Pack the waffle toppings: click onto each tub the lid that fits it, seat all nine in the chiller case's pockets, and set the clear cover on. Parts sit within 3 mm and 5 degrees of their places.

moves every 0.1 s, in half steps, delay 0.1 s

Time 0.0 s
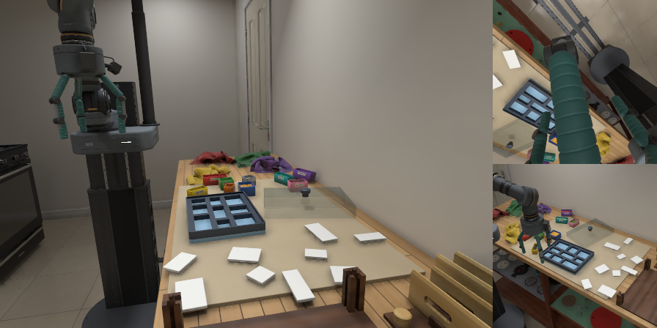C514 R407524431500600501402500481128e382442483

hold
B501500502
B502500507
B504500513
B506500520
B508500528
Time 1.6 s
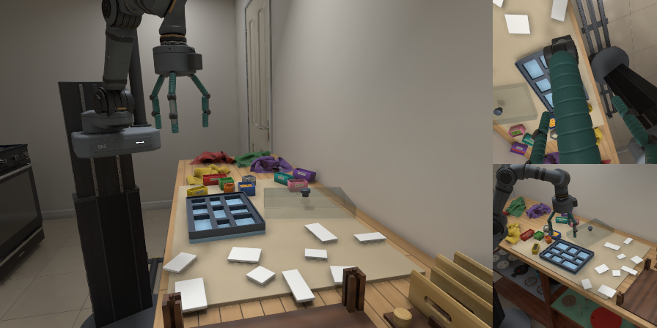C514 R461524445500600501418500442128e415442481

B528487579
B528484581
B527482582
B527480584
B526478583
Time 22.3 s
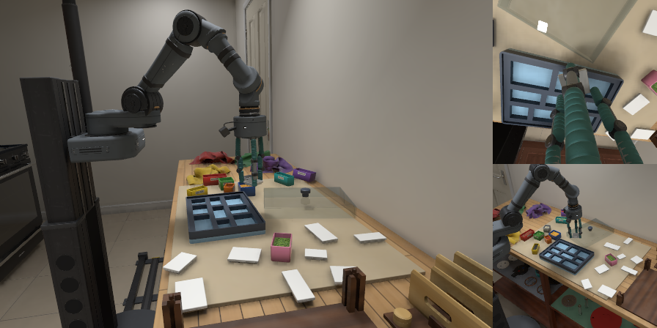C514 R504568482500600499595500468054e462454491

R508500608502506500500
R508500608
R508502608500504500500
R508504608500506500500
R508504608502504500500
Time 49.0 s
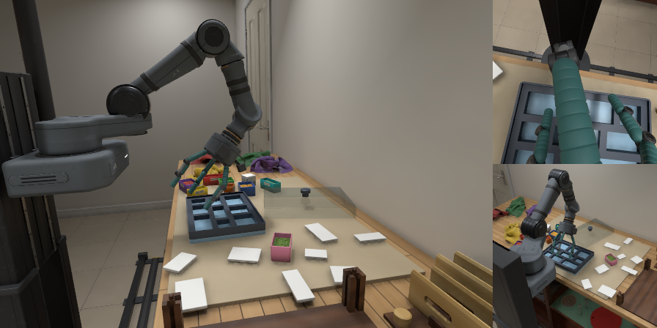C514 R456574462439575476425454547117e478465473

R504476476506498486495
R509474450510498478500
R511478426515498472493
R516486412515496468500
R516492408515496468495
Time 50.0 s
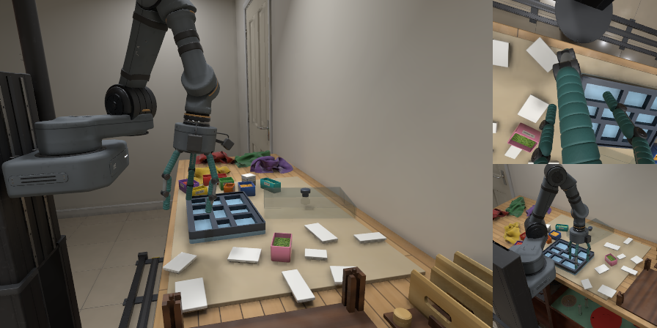C514 R463569422489599497407491535097e450442438

R516504402506496476495e477504434
R514508398502494486500e493518436
R514516394500494496495e511528432
R514530398498494502500
R514542402498496502495
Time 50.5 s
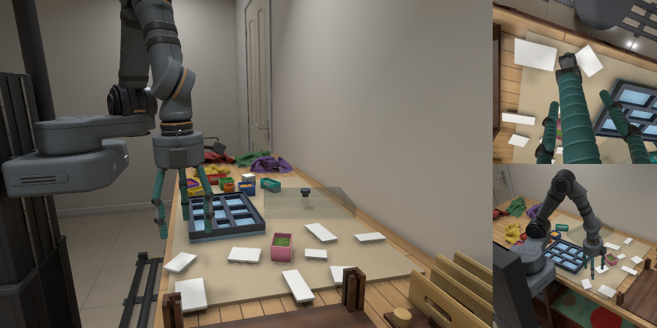C514 R467571397500600501405500532088e449446423

R512558418498496500500
R507568440498496498500
R505560468498496498500
R502542490
R502522500
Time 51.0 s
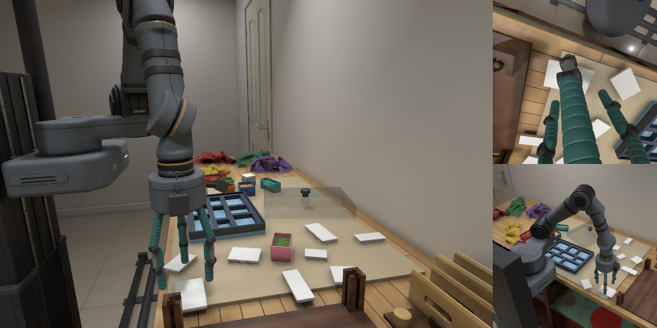C514 R469587380500600502404500529083e456459402

R500508502
hold
hold
hold
hold
R504512502
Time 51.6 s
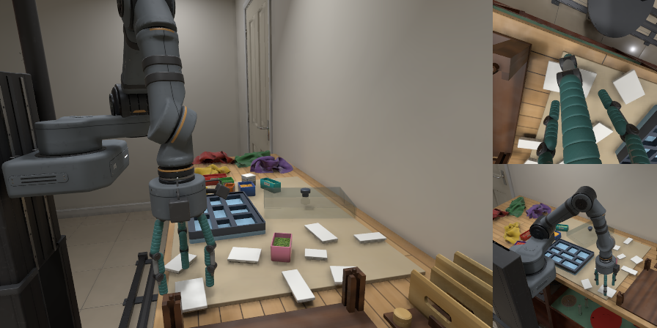C514 R469589381500600501404500529083e457461401

R508522502500498500500
R508528502
R504526502498500500477
R500516500
R500506500500500500500
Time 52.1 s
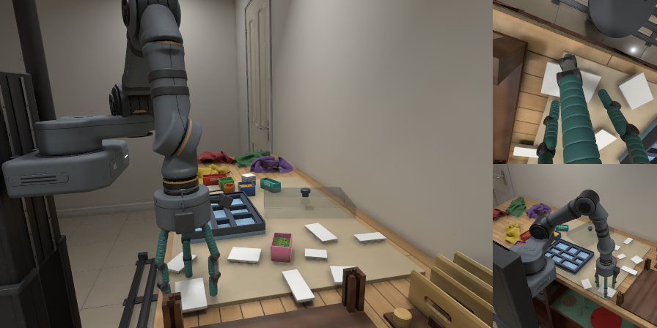C514 R471595381500600500404500528082e459465399

R500500500
hold
hold
R500482500
R498462504500498500500
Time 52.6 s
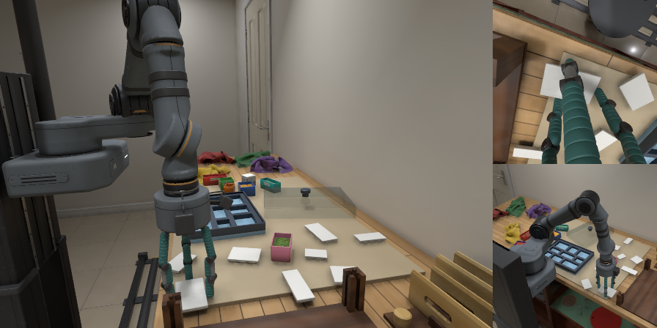C514 R471594381500600500404500528068e459466398

R494442518500496500490
R489428538500496500500
R485428560500496500500
R478438580502494502500
R476452594502494502500
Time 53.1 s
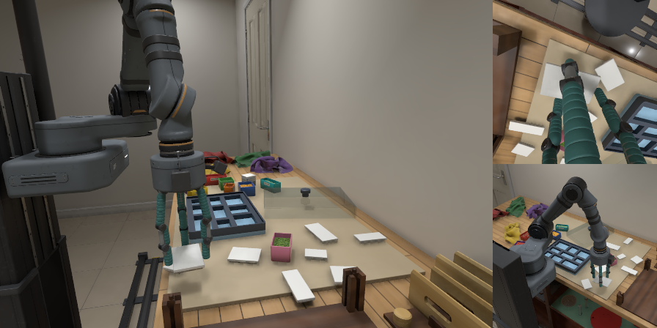C514 R467576393501600500403501524068e451449416

R476464600502494502500e460466587
R474472604e456478593
R472478605500496502500e450486595
R472484603500494500500e448488587
R472488603502494500500e446494577
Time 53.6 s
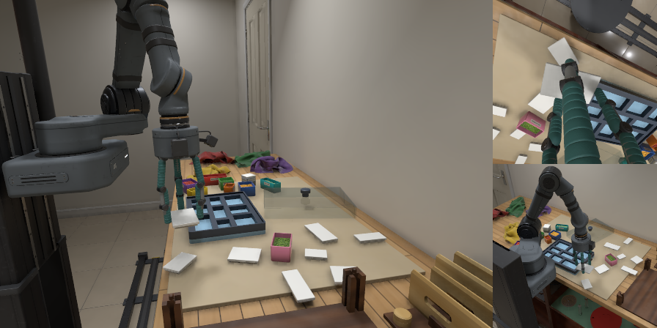C514 R461569418500600499402501520068e441443436

R474490604502494502500e443496575
R474492606502494502500e447498567
R474496606502494500500e445502559
R476498606502494498500e447500555
R474498606502494500500e453500551
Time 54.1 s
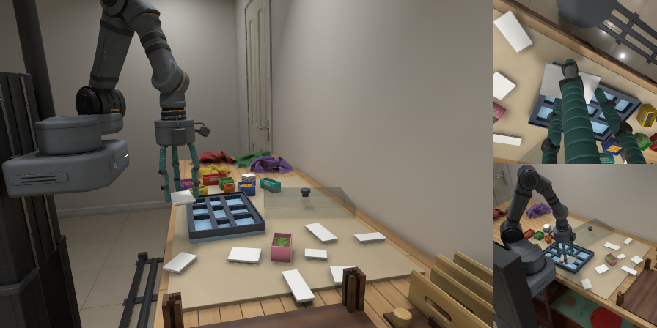C514 R453567450500600500401500514068e423442459

R474498608502494500500e461500549
R474500608502494500500e471498549
R474502608502494500500e469502547
R474502608502494500500e477502550
R472500607502494500500e479502550
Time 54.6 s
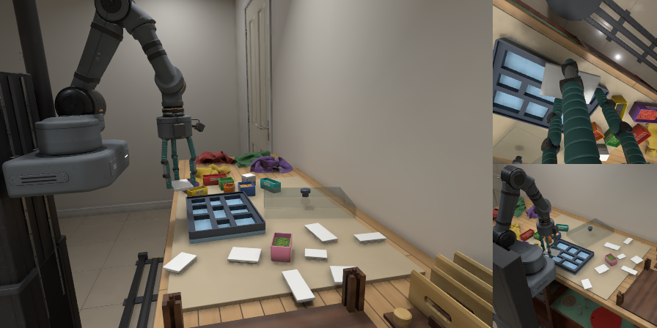C514 R445567478500600499400500509068e415442473

R476502608504494500500
R474504608504494500500
R474506608504494500500e495506554
R474506608504494500500e499506556
R476510608504494502500e505510558
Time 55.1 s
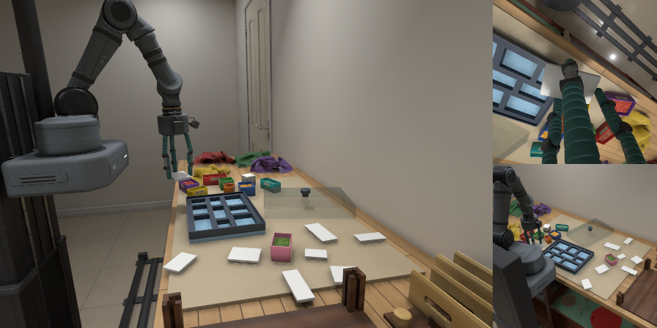C514 R438567504501600499400501504068e411444485

R476512608502494502500
R476516606502494500500
R474520604504494500500
R476530598504494500500e503530562
R482538584504494500500e507536560
